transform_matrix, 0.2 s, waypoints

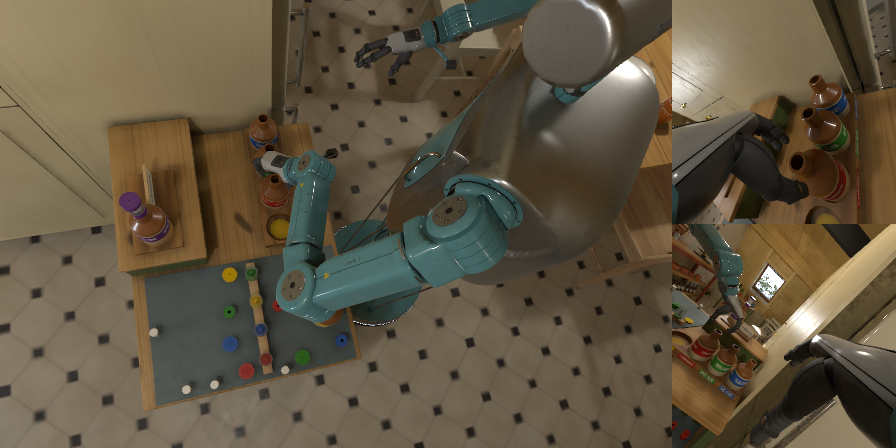R 354 -201 311, 33 34 -88, 62 63 48, 96, tips 15 -12 123, 21 106 124, 4 106 125. L 412 162 185, 0 2 -100, -100 -3 0, 61, tips 15 -9 124, 24 -85 126, 7 -85 125. Base. Camera 165 535 1194, 4 -33 -94, -83 -54 15
right matrix: -0.713 0.618 0.333 0.354 0.701 0.625 0.342 -0.201 0.003 0.477 -0.879 0.311; gripper: 0.096; thumb: 0.015 -0.012 0.123; index: 0.021 0.106 0.124; middle: 0.004 0.106 0.125
left matrix: 0.025 -1.000 0.003 0.412 -0.999 -0.025 0.020 0.162 -0.019 -0.004 -1.000 0.185; gripper: 0.061; thumb: 0.015 -0.009 0.124; index: 0.024 -0.085 0.126; middle: 0.007 -0.085 0.125
base: 0.000 0.000 0.000

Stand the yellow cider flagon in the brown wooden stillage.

right matrix: -0.713 0.618 0.333 0.355 0.702 0.625 0.342 -0.201 0.003 0.477 -0.879 0.311
left matrix: 0.205 -0.979 0.001 0.349 -0.979 -0.205 0.021 0.204 -0.020 -0.006 -1.000 0.195; thumb: 0.015 -0.008 0.124; index: 0.024 -0.086 0.125
